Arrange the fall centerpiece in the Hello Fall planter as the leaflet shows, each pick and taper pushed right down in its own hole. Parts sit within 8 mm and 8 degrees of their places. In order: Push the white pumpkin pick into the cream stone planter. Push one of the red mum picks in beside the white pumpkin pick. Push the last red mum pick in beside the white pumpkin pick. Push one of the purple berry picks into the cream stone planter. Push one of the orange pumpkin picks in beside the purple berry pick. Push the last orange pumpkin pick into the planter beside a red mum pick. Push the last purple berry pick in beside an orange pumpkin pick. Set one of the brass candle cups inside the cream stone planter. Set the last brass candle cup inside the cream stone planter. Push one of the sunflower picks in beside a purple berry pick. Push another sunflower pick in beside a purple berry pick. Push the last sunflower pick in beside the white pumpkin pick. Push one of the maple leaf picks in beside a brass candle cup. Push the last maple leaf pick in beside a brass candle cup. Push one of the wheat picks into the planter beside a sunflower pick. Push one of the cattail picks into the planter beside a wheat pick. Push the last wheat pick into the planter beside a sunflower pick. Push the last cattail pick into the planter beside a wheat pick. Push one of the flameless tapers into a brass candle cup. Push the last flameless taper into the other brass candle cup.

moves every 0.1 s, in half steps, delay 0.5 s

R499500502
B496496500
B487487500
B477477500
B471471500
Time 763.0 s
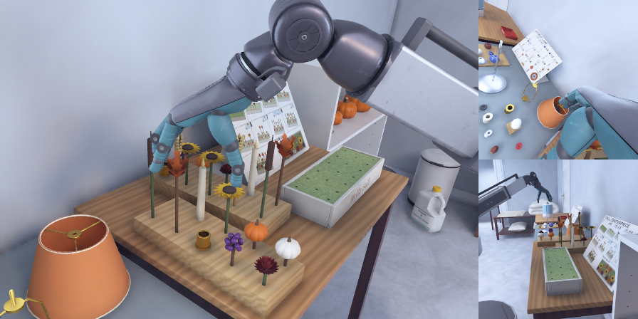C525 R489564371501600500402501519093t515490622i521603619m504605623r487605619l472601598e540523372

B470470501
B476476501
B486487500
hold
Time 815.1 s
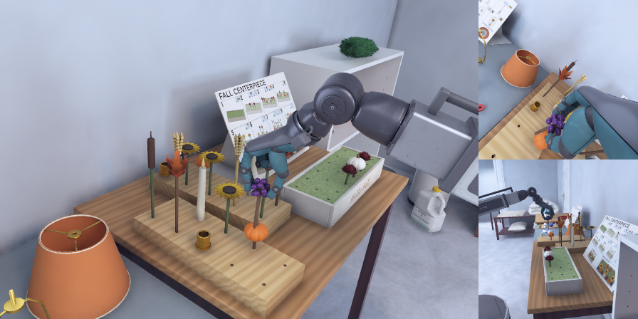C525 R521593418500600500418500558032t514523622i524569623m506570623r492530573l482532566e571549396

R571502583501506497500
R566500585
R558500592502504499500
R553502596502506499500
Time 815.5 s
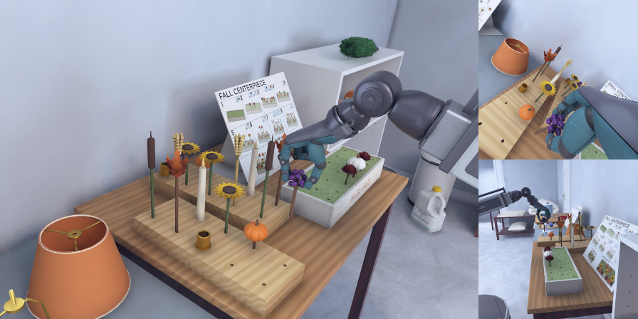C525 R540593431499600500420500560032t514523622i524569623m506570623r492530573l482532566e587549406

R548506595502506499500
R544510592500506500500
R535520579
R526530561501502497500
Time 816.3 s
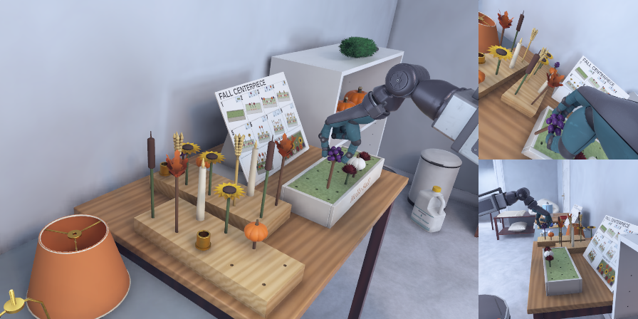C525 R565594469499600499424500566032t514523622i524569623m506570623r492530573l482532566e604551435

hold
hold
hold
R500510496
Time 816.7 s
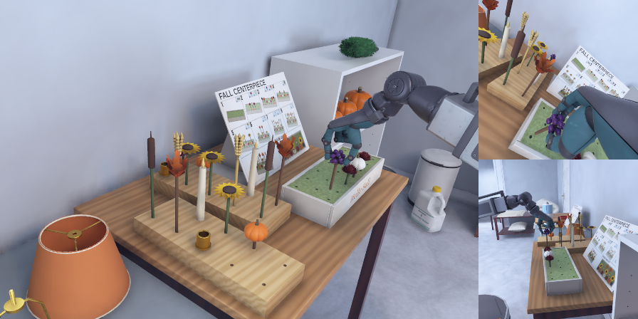C525 R568601475500600499425500566031t514523622i524569623m506570623r492530573l482532566e605555439

R501520493
R501522497
R497520504
R496518506
R496518506
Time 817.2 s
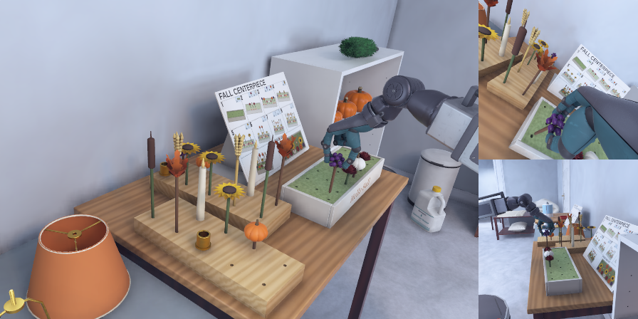C525 R568602475500600500425500566031t515523622i524569623m506570623r492530573l482531566e605556439

hold
R498504501
hold
hold
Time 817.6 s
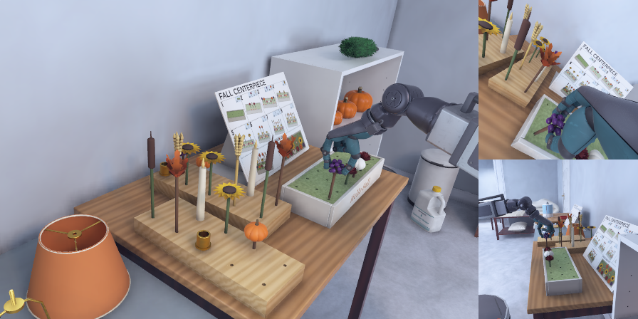C525 R568607475500600500425500566031t515523622i524569623m506570623r492530573l482531566e605560438

hold
R497514499
R496528497
R498534496
R498532496
R497520499
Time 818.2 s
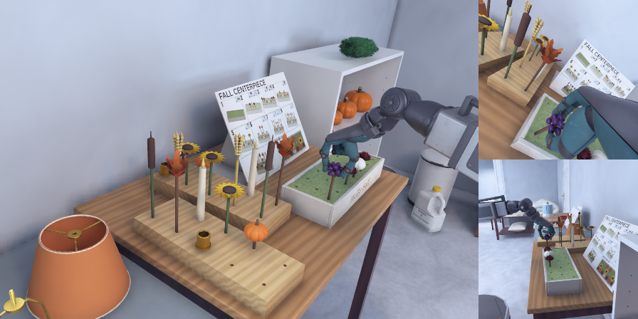C525 R568609475500600500425500566031t515523622i524569623m506570623r492530573l482531566e605562439

hold
hold
hold
Rt500502500i500499500m500499500
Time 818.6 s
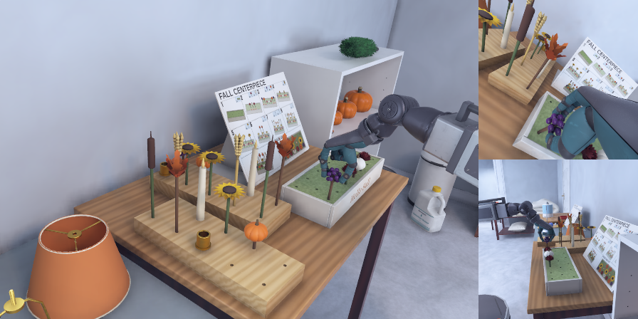C525 R568613475500600500425500566031t515523622i524569623m506570623r492530573l482531566e605565438

Rt500501500i500501500m500501500r500500499l500500499
Rt500499500r500500499l500500499
Ri500501500m500501500r500500501l500500501
Rt500498500i500501500m500501500r500500501l500500501
Ri500502500m500502500
Rt500495500i500505500m500505500
Rt500494500i500508500m500507500r500500502l501501502
Rt500496500r500501503l501501504
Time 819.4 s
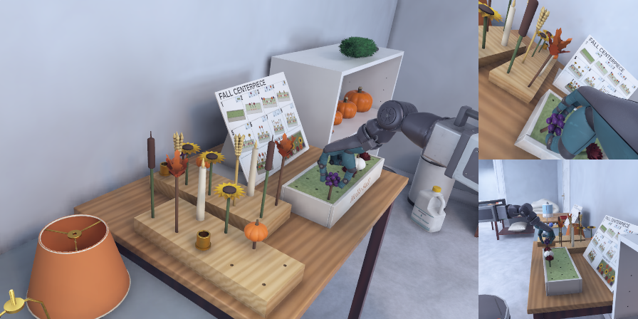C525 R568616475500600500425500566034t515522622i524570623m506571623r492530573l482531566e605567438

hold
Rr500501502
Rm500501500l500500502
hold
hold
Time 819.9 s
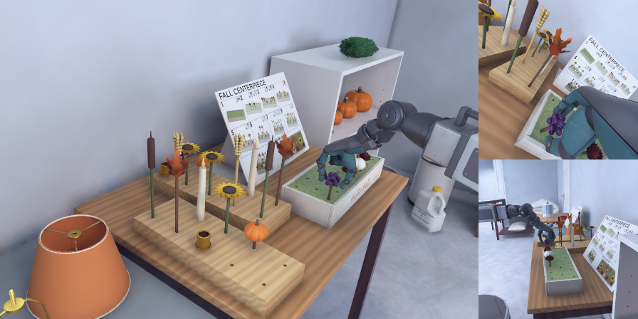C525 R568616475500600500425500566045t514517622i524577623m506577623r492530575l482532567e605568438

hold
R500474500
R500446500
R497424499
R496418497t501498500i500502500m500502500
R494432488501496502500t501495500i500505500m500505500
R486454473502490504500t500491500i500508500m500508500
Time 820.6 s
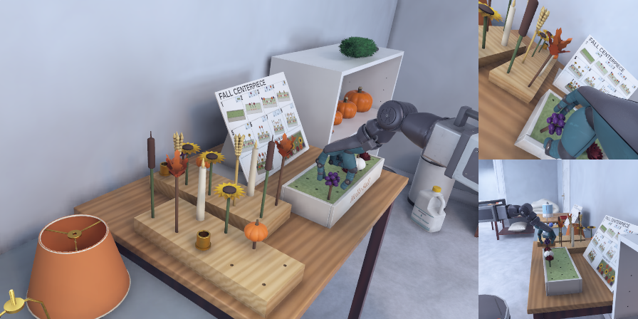C525 R568616475500600500425500566048t514516622i524579623m506579623r492532578l482532570e605566438

R475478450504480507500t500491500i500508500m500509500
R462498430504474512500i500506500
R449508421504472512500
R437512420505472511500
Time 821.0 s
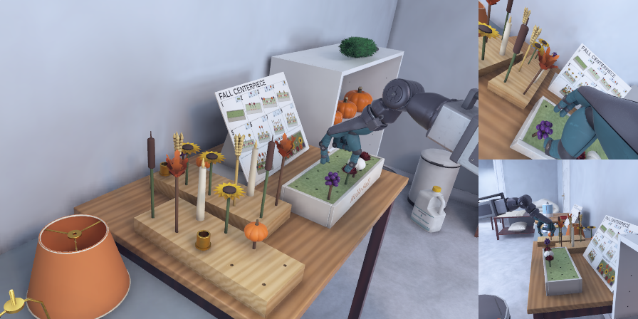C525 R568602475500600500425500566049t515516622i524579623m506580623r492532578l482532570e605556438

R439512432506468512500
R445510445505466515500
R443510450505464515500
R439510450505464515500
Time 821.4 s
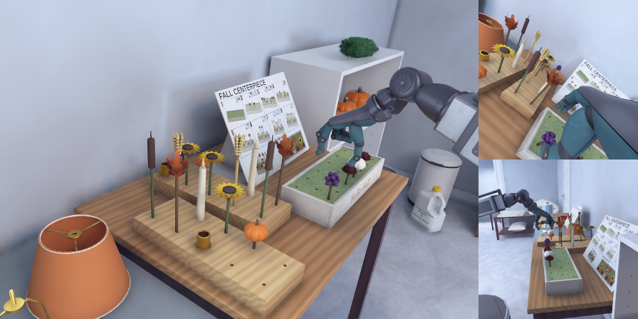C525 R562596463494600502416493554069t515506622i524589623m507590623r492532578l482532570e605554428

R433512447505464515500
R428512447505464515500
R426514448505464515500
R427516449505464515500
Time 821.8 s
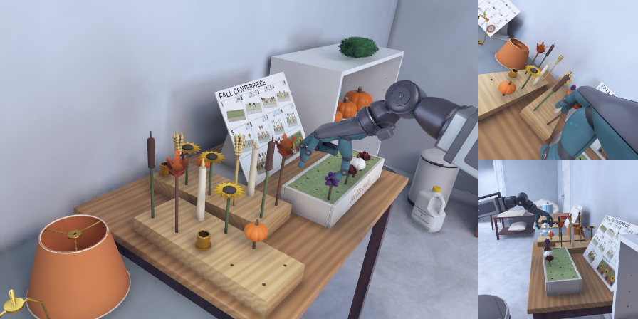C525 R551597450485599505408485536070t515505622i524590623m507590623r492532578l482532570e602557423

R438514457505464515500
R449518465505466515500
R454526467503476510500
R455536469500488504500
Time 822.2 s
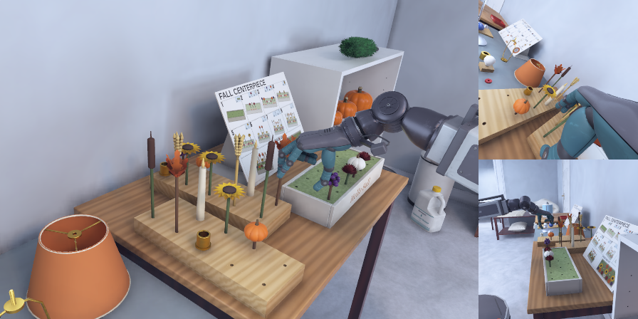C525 R536600438473596504404473507070t515505622i524590623m507590623r492532578l482532570e592563420

R469542480
R485544492
R496528497
hold
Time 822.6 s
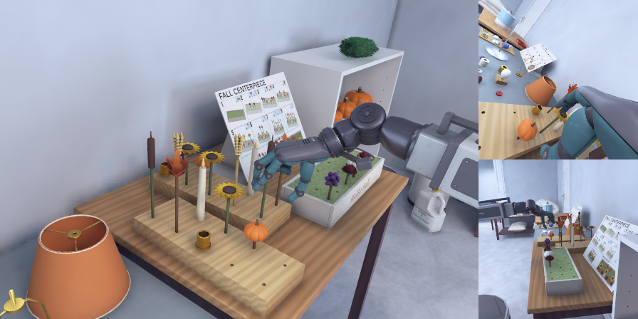C525 R523603429463593500409464482070t515505622i524590623m507590623r492532578l482532570e584569420

hold
hold
hold
R498518501
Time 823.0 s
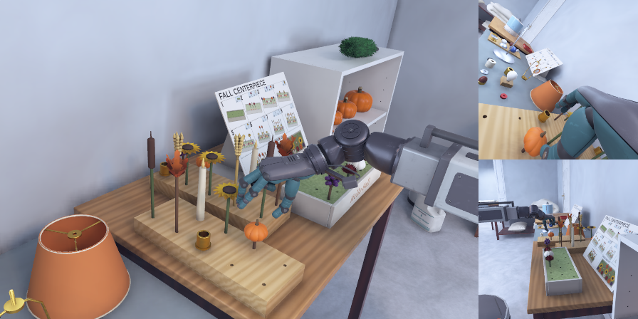C525 R518610425462593499410463479070t515505622i524590623m507590623r492532578l482532570e581574419

R497534499
R497544499
R498542501t500502500i500499500m500498500
R498538501t500506500i500496500m500495500
R498532501i500495500m500495500
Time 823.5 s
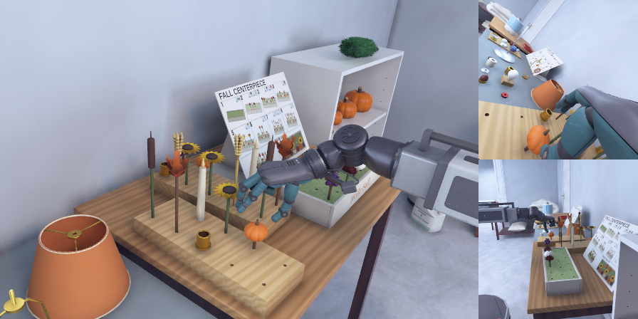C525 R518612425462592499410462480070t515505622i524590623m507590623r492532578l482532570e581576419

R498518501i500494500m500495500
R500506500i500495500m500495500
hold
Rt500504500i500495500m500494500
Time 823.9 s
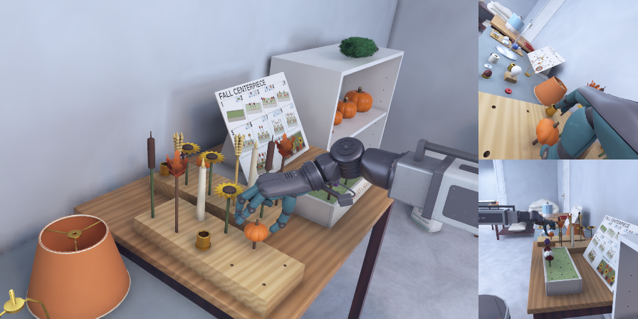C525 R518620425462592499410462479069t515505622i524590623m507590623r492532578l482532570e581582419

R498500501t500507500i500494500m500492500
Rt500510500i500494500m500495500
Rt500509500i500495500m500495500
Rt500502500i500496500m500496500
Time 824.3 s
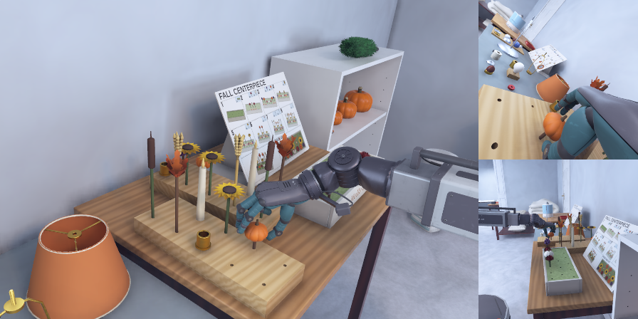C525 R518624425462592499410462480057t515511622i524583623m506583623r492532578l482532570e581585419

Rt500497499i500499500m500498499
Rt500500499m500498499r500499496l501500498
Rt500505499i499497500m500496499l501499497
Ri499496500r500499496l501499497
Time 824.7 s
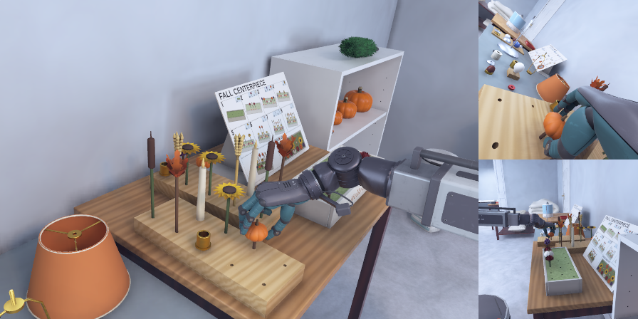C525 R518624425462592499410462480044t515518622i524576623m506576623r492532578l482532570e581585419

Rm500497500r500499496l501500497
Rr500499496
Ri500498500r500499496l501500498
hold
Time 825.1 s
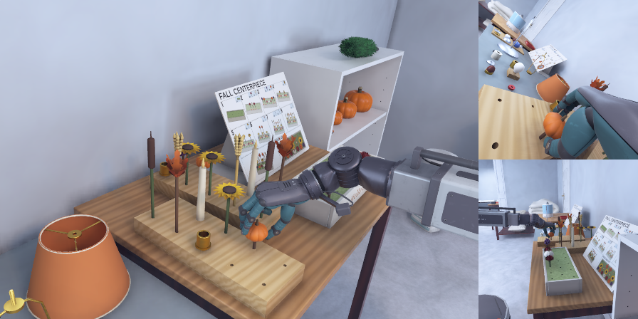C525 R518624425462592499410462480043t515517622i524574623m506574623r492531576l482532569e581585419

R498486501
R498462501
R498436501
R500420500
R500412500
R498412501
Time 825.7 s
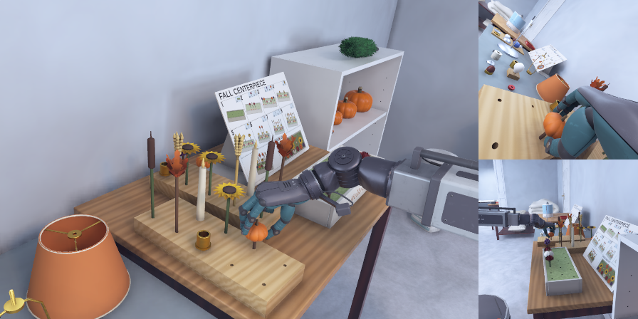C525 R518623425462592499410462480041t515517622i524574623m506574623r492530571l483531564e581584419

R502420504
R508434512
R525450528500506500500
R545464549500516500500
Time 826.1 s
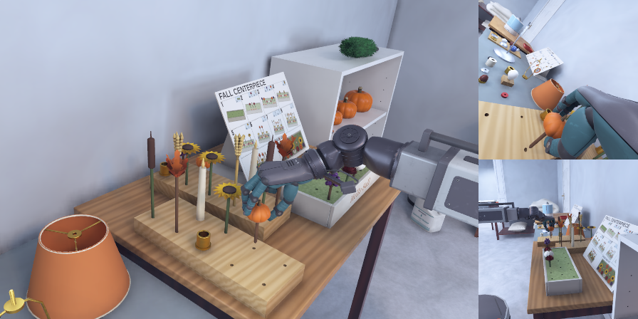C525 R518607425462593499410463479041t515517622i524573623m506574623r492530571l483531564e581571418

R563474562500522500500
R572484571501524502500
R576490578500526500500
R576492580500526500500
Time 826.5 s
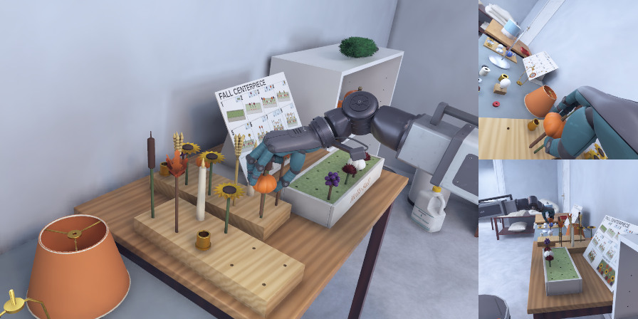C525 R521592427462593500409463481041t515517622i524573623m506573623r492530571l483531564e583560420

R576492580500526500500
R578492579502526499500
R576492578501526497500
R576492580501526497500
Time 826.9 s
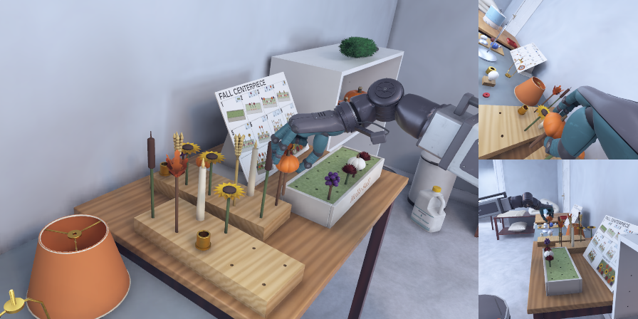C525 R535588442462592506408462497041t515517622i524573623m506573623r492530571l483531564e596557425

R576494580502526499500
R576494578502526499500
R572498576501528497500
R564506569501526497500
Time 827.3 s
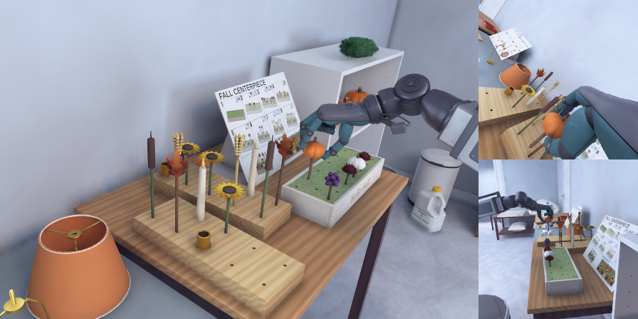C525 R550586457463592512408462512041t515517622i524573623m506573623r492530571l483531564e607556430

R550520555500520500500
R532536537
R516554519t501504499
R504570507
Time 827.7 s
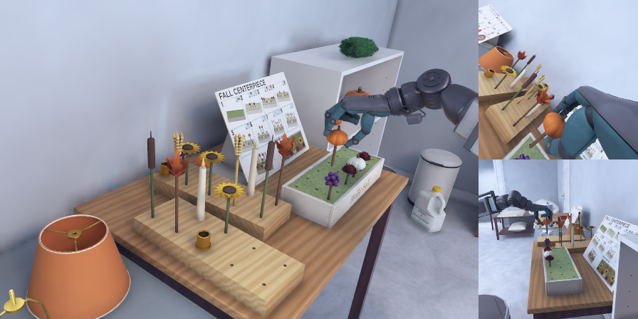C525 R568585476467592519413462531041t515517622i524573623m506573623r492530571l483531564e621554439

R498572501
R497562499
R499542498
R500520500
